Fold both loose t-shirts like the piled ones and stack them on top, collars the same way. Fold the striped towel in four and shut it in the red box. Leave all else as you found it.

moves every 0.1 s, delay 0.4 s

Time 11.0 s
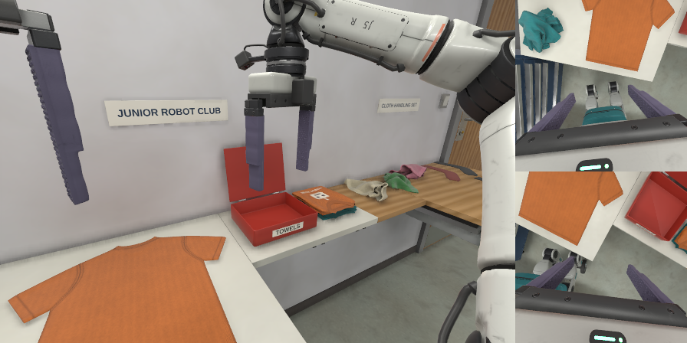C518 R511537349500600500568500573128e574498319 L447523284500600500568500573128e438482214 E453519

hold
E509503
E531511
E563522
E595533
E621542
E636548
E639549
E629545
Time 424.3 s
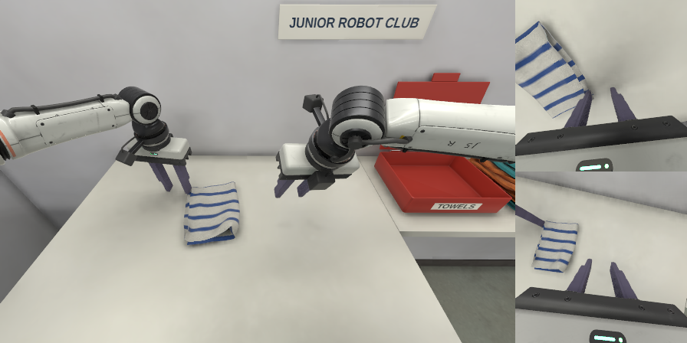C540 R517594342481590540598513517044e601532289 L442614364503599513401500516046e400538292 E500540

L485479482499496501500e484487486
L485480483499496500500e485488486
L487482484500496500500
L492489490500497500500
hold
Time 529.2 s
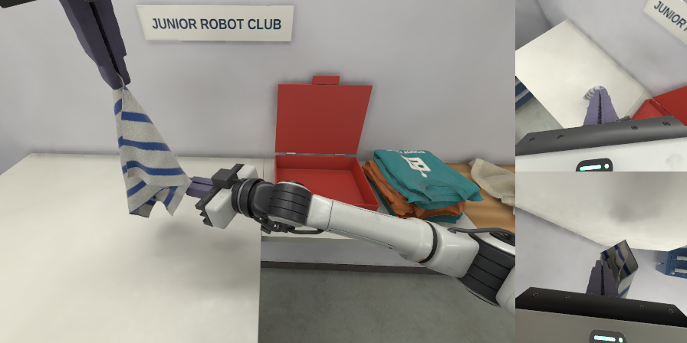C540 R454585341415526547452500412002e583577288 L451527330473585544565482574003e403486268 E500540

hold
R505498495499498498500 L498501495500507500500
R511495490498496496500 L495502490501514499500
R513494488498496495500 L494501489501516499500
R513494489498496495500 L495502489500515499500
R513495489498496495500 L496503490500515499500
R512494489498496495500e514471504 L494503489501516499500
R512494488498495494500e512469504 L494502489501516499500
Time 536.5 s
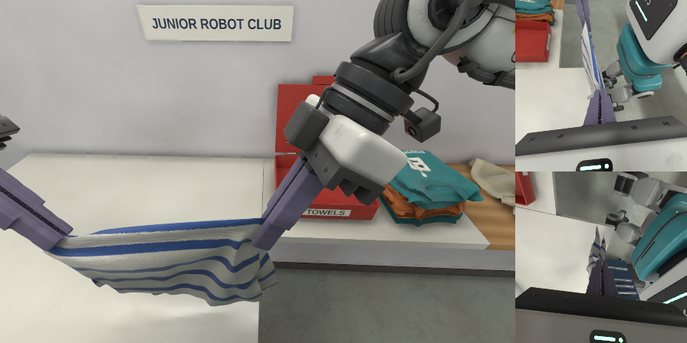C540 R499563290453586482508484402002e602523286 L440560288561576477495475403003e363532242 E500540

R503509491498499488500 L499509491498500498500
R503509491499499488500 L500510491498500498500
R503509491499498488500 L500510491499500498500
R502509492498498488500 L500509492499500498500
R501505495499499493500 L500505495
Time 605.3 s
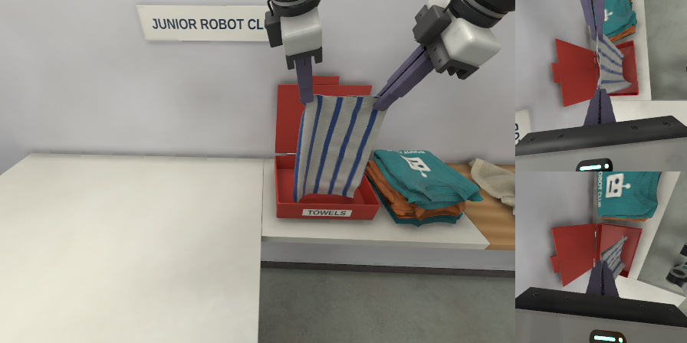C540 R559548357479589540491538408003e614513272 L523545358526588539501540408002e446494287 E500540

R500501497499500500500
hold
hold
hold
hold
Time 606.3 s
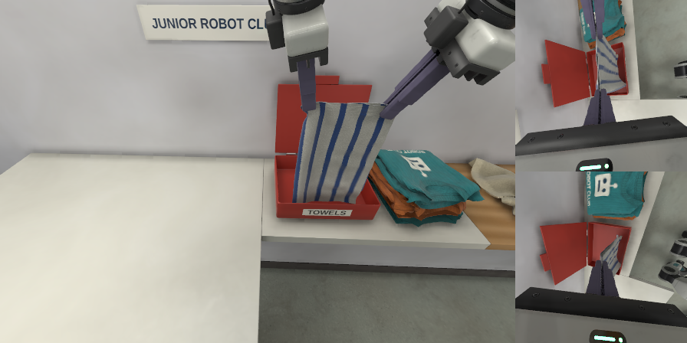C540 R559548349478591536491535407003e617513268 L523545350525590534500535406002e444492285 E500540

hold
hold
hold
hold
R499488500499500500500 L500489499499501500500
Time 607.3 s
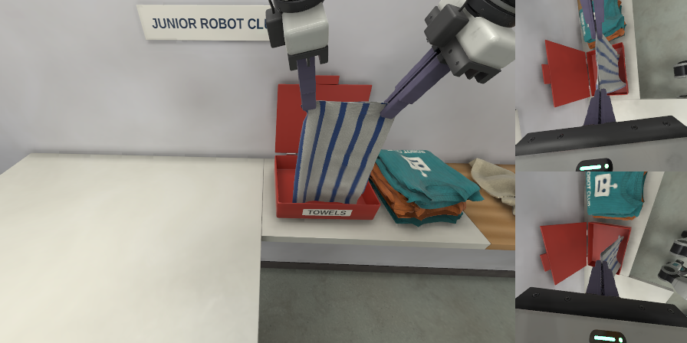C540 R559547349478591536491535407003e616512269 L523543350526591534500535406002e444492285 E500540

R500498479 L499498479
R499498479499500500500 L499499479498500501500
R499498480498500500500 L499498480
R499501481498499500500 L499501481498500501500
R499509485 L499509486e492495496
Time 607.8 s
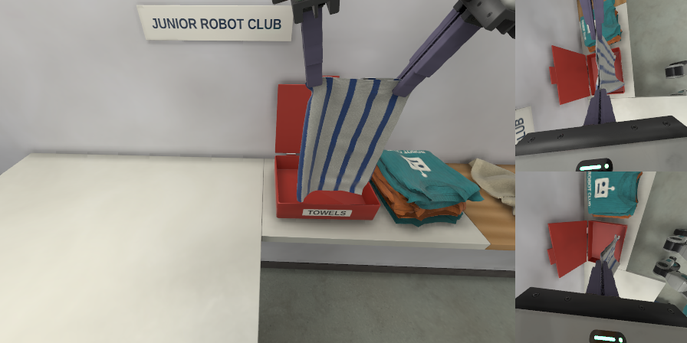C540 R559536344478592533491531405003e614508269 L523533346525592530499531405002e447489282 E500540

R499518491 L500518491e492498499
R500523495 L500523494e492501501
R500522497 L500521497e493503502
R500513505 L500513505e498505504
R501505514 L500505514500500500500e503506505
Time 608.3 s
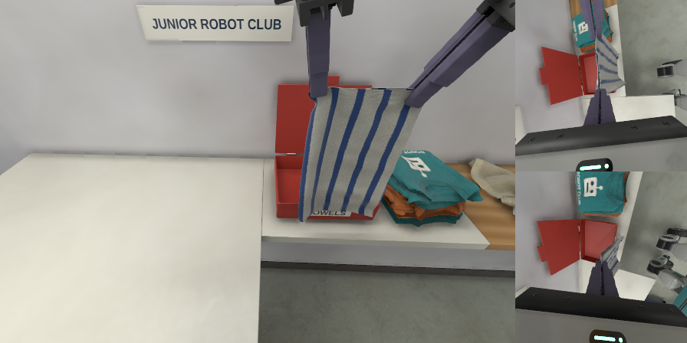C540 R558537334478592531492530405003e618510264 L522534336524593528499529404002e443485280 E500540

R501502518501500500500 L501502518501500500500
R501501518 L501501518502500500500
R501500518 L501501518
R500501519502501500500 L501501519501500499500
R501502519 L501501519502500499500
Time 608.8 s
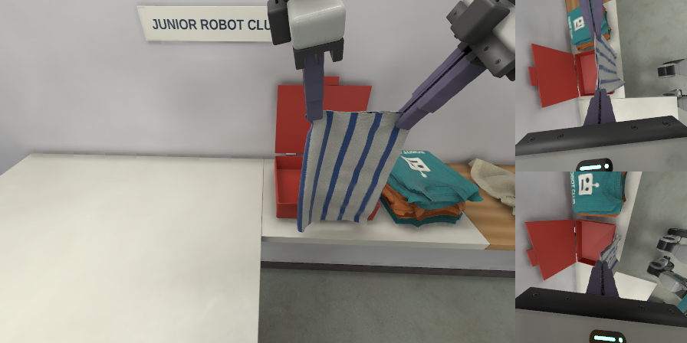C540 R559546335478593531492530405003e620513264 L522543337524593528499529404002e441487281 E500540

R501501518 L501501518
R501503516502500500500e495498505 L501503516502500500500
R501506514 L501506514
R501506512502500500500 L500506512502499499500
R500507512502500500500 L500506512502499499500e502503501
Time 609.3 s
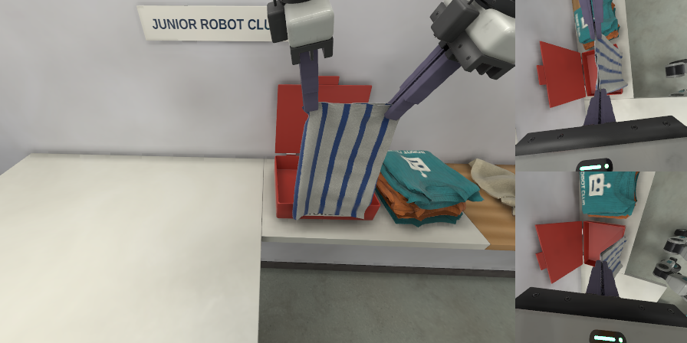C540 R559547346478592533491531405003e617513268 L523544347524592530499531405002e445491285 E500540

R500507512502501500500 L500506513502500499500e504503502
R501506513502501500500 L501506513502500499500
R501506513502500500500 L501507512
R500507511502500500500 L501507512502500500500
R500504507 L500504507
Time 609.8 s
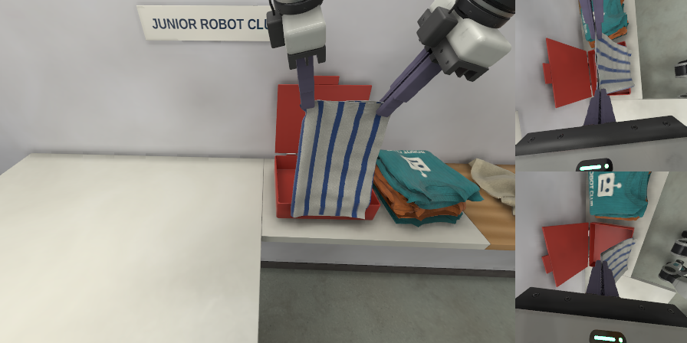C540 R559549353478591535492534406003e614513271 L523546355525591533500534406002e447495287 E500540

hold
hold
L500500500
hold
hold
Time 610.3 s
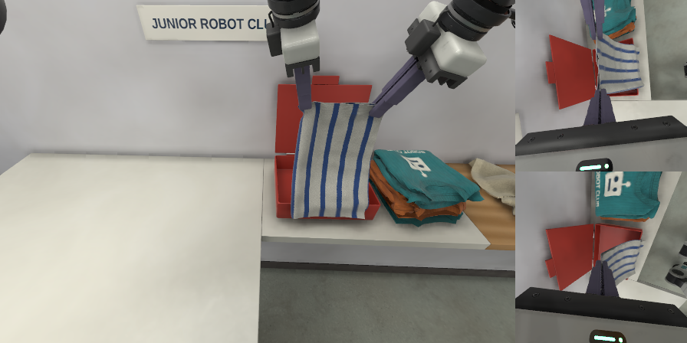C540 R560553359478590538491537408003e613514273 L524550361525590536500537407002e449497289 E500540

hold
R500497502 L500497502
R500495504 L500495503
R500494504 L500495504501500500500
R500495504 L501495504
R500497502 L501496502501500499500
hold
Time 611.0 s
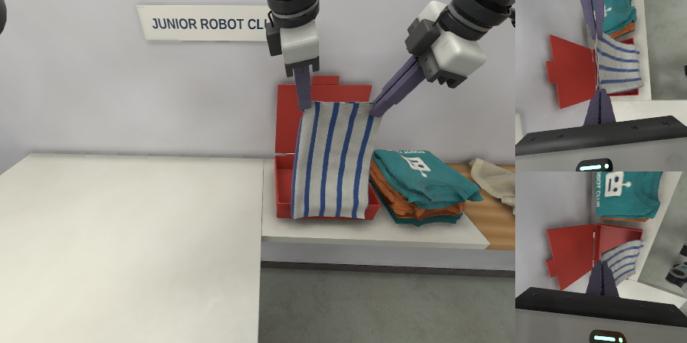C540 R560552360478590538491537408003e613514274 L524549361526590536500537407002e449498289 E500540

R500499500
hold
hold
hold
hold
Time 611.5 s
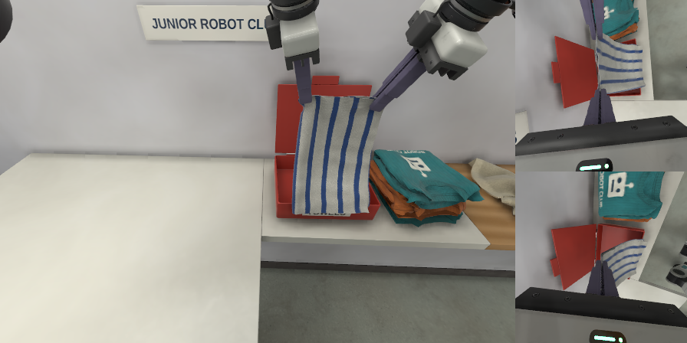C540 R560550361478590538491537408003e612513275 L524547363526589537500538408002e450498289 E500540

hold
R500508502 L500508502
R500516503501500500500 L500516503
R501519504 L500519504
R500518504501500500500 L500517504500500499500
R500518503 L500518504e497504503
R500519503501500500500 L500518504
R501519503 L500519502501500499500
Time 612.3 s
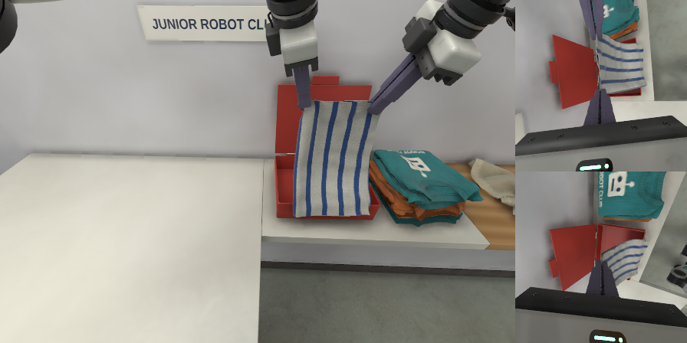C540 R560553362478590539491538408003e612515275 L524551363526589537500538408002e449499290 E500540

R500520502 L500520502
R499520501501500500500 L500520502
R500521501 L500520501
R501520501501500500500 L500520501501500500500
R500519501e503504498 L500519501e500503501
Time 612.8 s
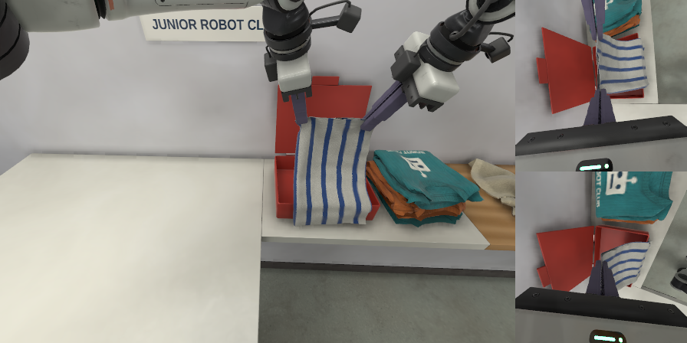C540 R560564364479589540491539408003e614519275 L524561365527589538501539408002e447502292 E500540

R500511500 L500511500e501501500
L500503500
R500499500
hold
hold
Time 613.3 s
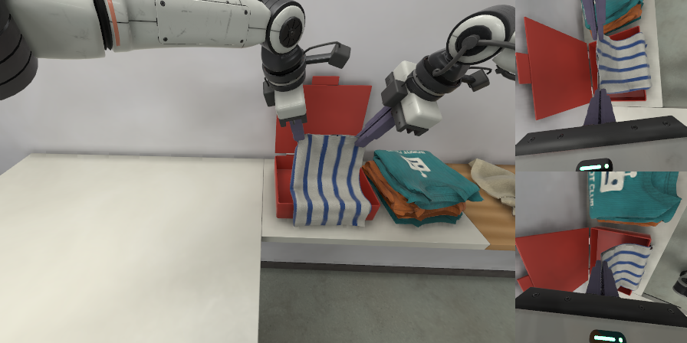C540 R560576364479589541491540409003e616523274 L524573366528588538501540408002e446506294 E500540

hold
R500507508501500500500 L500506508501500500500
R500513516502500500500 L501513516502499500500
R501516520 L501517519503499500500
R502515519502501500500 L501515519503500500500
R501515518 L501514519503500500500
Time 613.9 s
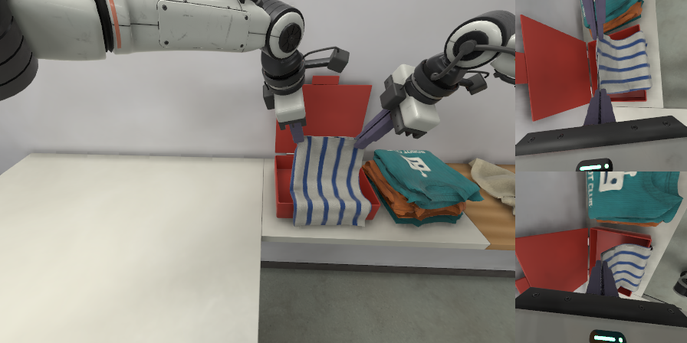C540 R560576365479588541491540409003e615524275 L524573367528588539501540408002e447507294 E500540

R501515517502500500500 L501515517
R500515508 L501516508
R499514499501500499500 L500516499
R499515494 L500516495e499500501
R499515494 L500517494499500501500
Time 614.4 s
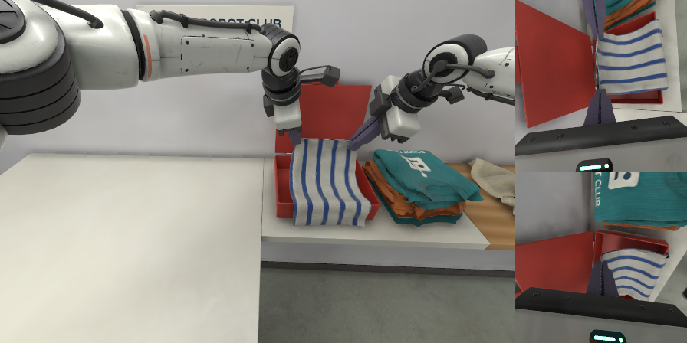C540 R560584374479588544490542410003e612527280 L524580376528586542501544410002e451514297 E500540

R500515495 L500516494
R500515494500501499500 L500517494499499501500
R499515491 L500517491
R499514488500500499500 L502516487500500501500
R499514487 L501514487
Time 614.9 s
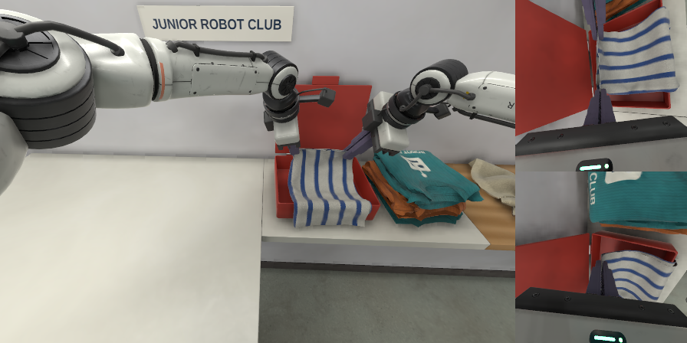C540 R560593374480587545491544410003e612531280 L525591376527587542501544410002e452518298 E500540

R499514487 L501515487500500501500
R499514487500500499500 L501516487e499503502
R499514486e504500495 L502516486e498502501
R498514486 L501516486e500501501
R499513486 L501516485e498504502
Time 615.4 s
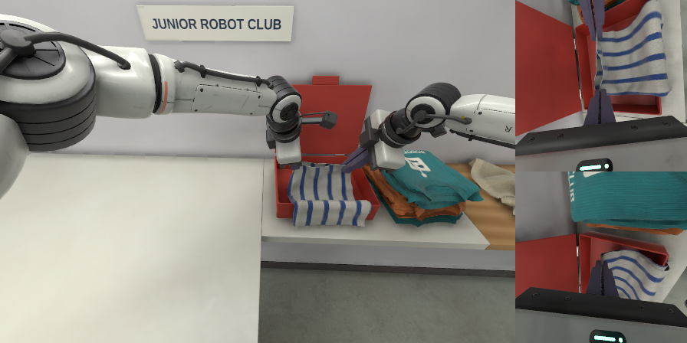C540 R559601369481587545491544411003e615533277 L525600370525587542501543410002e451518298 E500540

R499515485 L502516484e497507503
R498514486 L502515486e499505502
R499508491 L501509492
hold
R500500500499500500500
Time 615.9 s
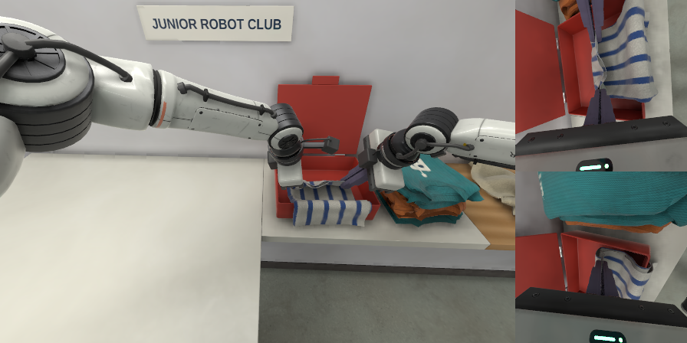C540 R559609361482588545491544411003e618534274 L526609362525587542501543410002e450520299 E500540

L500500500
hold
hold
R500503500 L500504500
R500507500 L500507500
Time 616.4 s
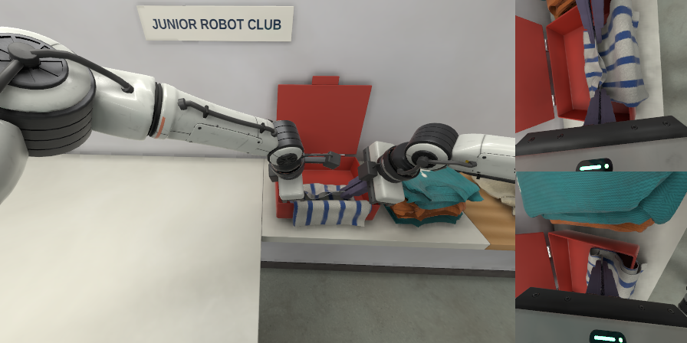C540 R559612358482588544491543410003e619535273 L526612359525587542501543410002e450520299 E500540

R500509500 L500508500
R500508500 L500508500
R500505500 L500505500
L500504500500500501500
hold
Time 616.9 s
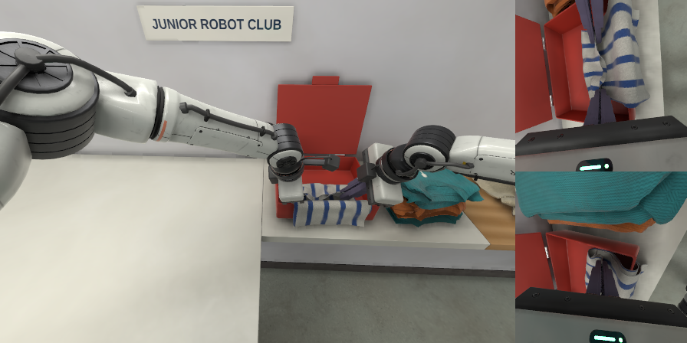C540 R558614358482588544491543410003e619536273 L526614359525587542501543410002e450522299 E500540

hold
hold
hold
hold
hold
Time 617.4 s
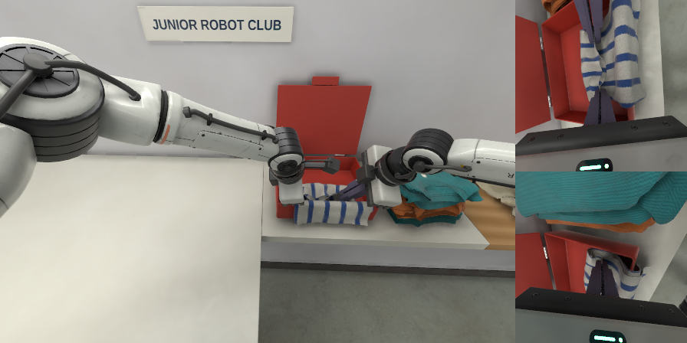C540 R558614358482588545491544411003e619536274 L526615359524587543501544410002e451522300 E500540

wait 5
R500503500 L500502501
R500501501 L500501502
R500501506 L500501506
R501501510 L500501510
R501501512 L500501512
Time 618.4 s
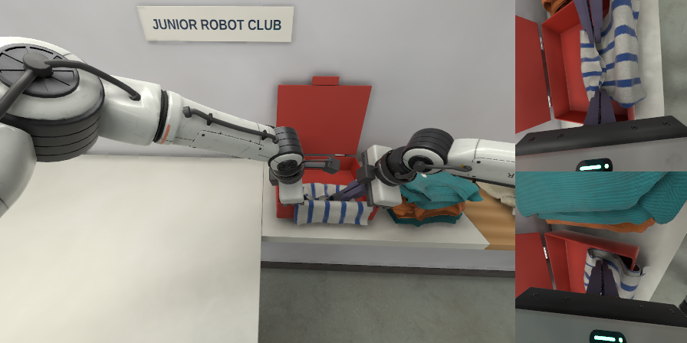C540 R558614358482588545491544411003e619536274 L526615359524587543500544410002e451522300 E500540

R501501512 L501501512
R500501512 L501501512501500500500
R500501512 L500501512
R500501512 L500501512
R501501511 L501501512
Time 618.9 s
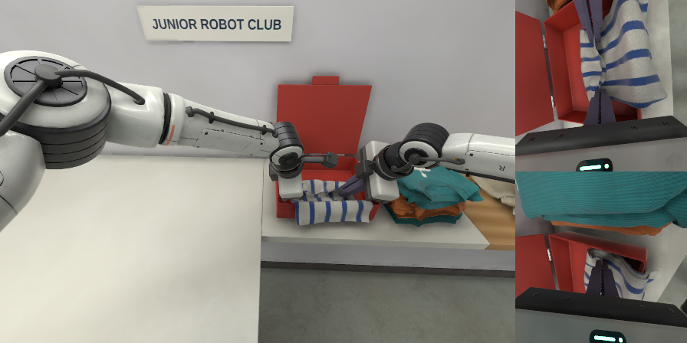C540 R559614362482588544491543410003e617536276 L526615363524587542500543410002e451525300 E500540

R501501511 L501501512501500499500
R500501511 L501501511
R500501507 L501501507
hold
hold
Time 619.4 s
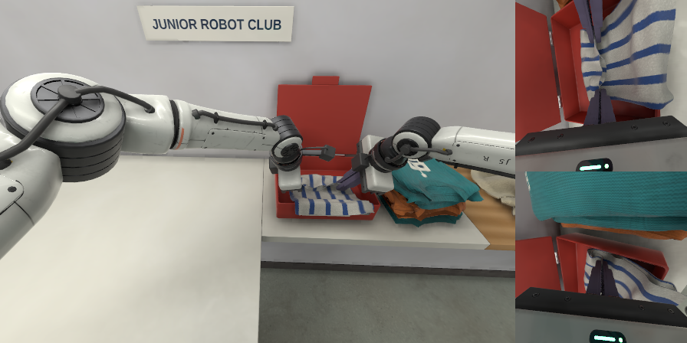C540 R559614369482588544491543410003e613537280 L527615370525587543501544410002e453530300 E500540

hold
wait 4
R500501502 L500501501
R500501505 L500501505501499500500
R500501509 L500501509
R501501511 L501501511501500500500
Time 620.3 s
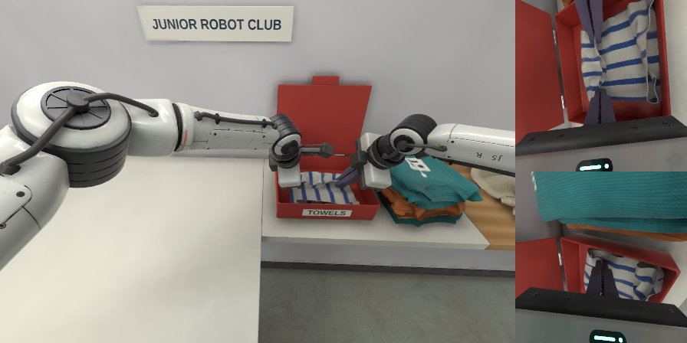C540 R559614371482588544491543410003e612537280 L527615372525587543501545411002e453531300 E500540

R501501512 L501501511
R500501511 L501501511501500500500
R500501511 L501501512
R501501511 L501501512501500500500
R501502512 L501501512502500500500
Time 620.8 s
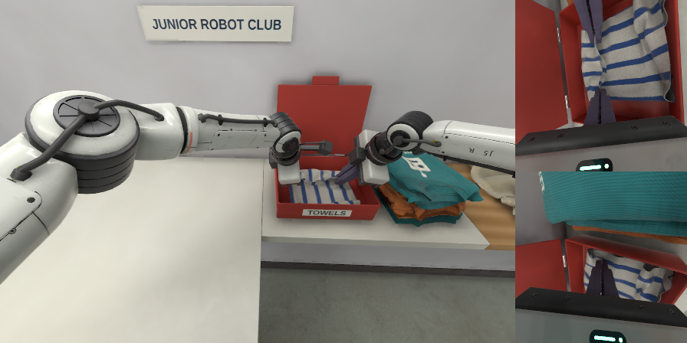C540 R559614375482588544491543410003e610538283 L527614376525586544501546411002e456534300 E500540

R501501511 L501501511
R500501510 L500501511
R500501507
hold
hold
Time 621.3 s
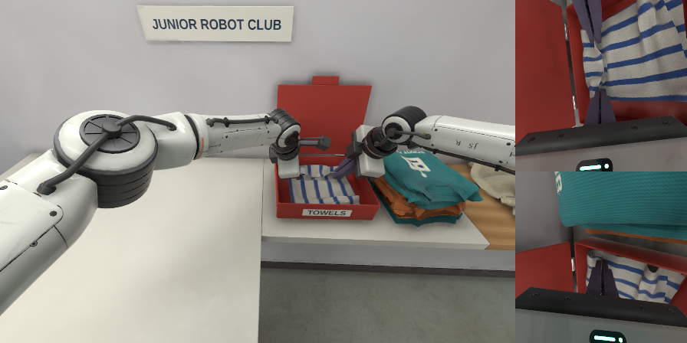C540 R560614381482588544491543410003e606540286 L527614383525585546501547412002e460539299 E500540

hold
R500496499 L499494500
R501490498500500501500 L498488499500500499500e493487502
R501486498 L498483498499500499500e493485501
R501486497500500501500 L498483497499500499500e493486501
R501484497e505491495 L498482497499500499500
